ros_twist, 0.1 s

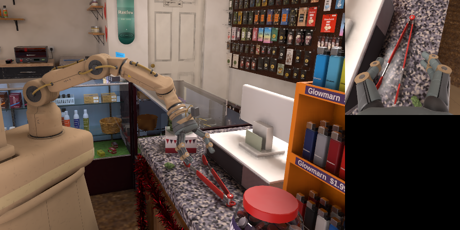R 112 -544 81, -25 -62 -74, -89 45 -8, 74, tips 0 -45 122, 10 44 123, -10 44 123. Camera -626 -807 423, 87 41 -28, 43 -90 1

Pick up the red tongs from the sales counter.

twist: {linear: {x: 0.037, y: -0.039, z: -0.080}, angular: {x: -0.06, y: -0.05, z: 0.05}}
gripper: {position: 0.074}
thumb: {thumb_x: 0.000, thumb_y: 0.000, thumb_z: 0.000}
index: {index_x: 0.000, index_y: 0.000, index_z: 0.000}
middle: {middle_x: 0.000, middle_y: 0.000, middle_z: 0.000}
